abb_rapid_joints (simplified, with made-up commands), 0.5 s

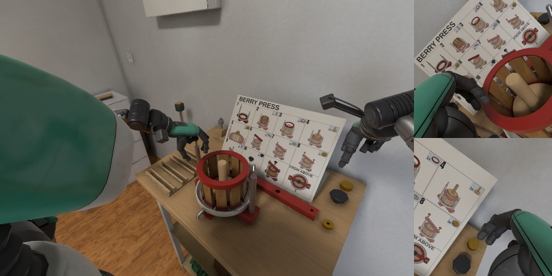R joints 90 59 -59 91 64 -76 42, 641 -317 224, 4 12 -99, 98 -21 2, 56, tips 15 11 124, 24 81 125, 6 83 125, -10 40 66, -21 39 60. L joints 114 59 -93 123 71 -56 41, 516 91 207, 13 -7 -99, -84 53 -15, 44, tips 15 -17 124, 24 -77 126, 6 -77 125, -10 -40 65, -22 -39 59. Torso joints 177. Base. Camera 119 -205 580, 71 44 -54, 47 -88 -10
T_ROB_R: MoveAbsJ [89.7,59.0,-59.5,90.9,64.0,-76.4,42.4], v10, fine, tool0;
T_ROB_R: g_MoveTo 56.2;
T_ROB_R: Set_thumb [15.2,10.9,124.4];
T_ROB_R: Set_index [23.8,81.4,125.3];
T_ROB_R: Set_middle [5.8,82.7,125.4];
T_ROB_R: Set_ring [-9.6,40.3,66.3];
T_ROB_R: Set_little [-21.0,39.0,59.6];
T_ROB_L: MoveAbsJ [114.4,58.9,-93.1,123.3,71.3,-55.5,40.5], v10, fine, tool0;
T_ROB_L: g_MoveTo 44.1;
T_ROB_L: Set_thumb [15.3,-17.4,124.4];
T_ROB_L: Set_index [24.1,-76.6,125.9];
T_ROB_L: Set_middle [5.8,-76.6,125.3];
T_ROB_L: Set_ring [-9.5,-40.1,65.5];
T_ROB_L: Set_little [-21.6,-39.2,59.0];
Set_torso [177.2];
Set_base [0.0,0.0,0.0];

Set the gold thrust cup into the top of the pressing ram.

T_ROB_R: MoveAbsJ [81.5,50.5,-60.1,69.7,57.8,-60.1,48.2], v300, fine, tool0;
T_ROB_R: g_MoveTo 43.4;
T_ROB_R: Set_thumb [15.2,16.7,124.3];
T_ROB_R: Set_index [23.4,77.0,125.4];
T_ROB_R: Set_middle [5.9,77.8,124.9];
T_ROB_R: Set_ring [-10.6,40.3,66.1];
T_ROB_R: Set_little [-20.9,39.0,59.1];
T_ROB_L: MoveAbsJ [114.8,74.1,-89.4,121.8,87.8,-62.2,18.4], v300, fine, tool0;
T_ROB_L: g_MoveTo 44.2;
T_ROB_L: Set_thumb [15.2,-17.6,124.4];
T_ROB_L: Set_index [24.1,-77.3,125.9];
T_ROB_L: Set_middle [5.8,-77.3,125.2];
T_ROB_L: Set_ring [-9.6,-40.1,65.6];
T_ROB_L: Set_little [-21.3,-39.4,58.7];
Set_torso [178.1];
Set_base [-0.1,0.0,0.0];
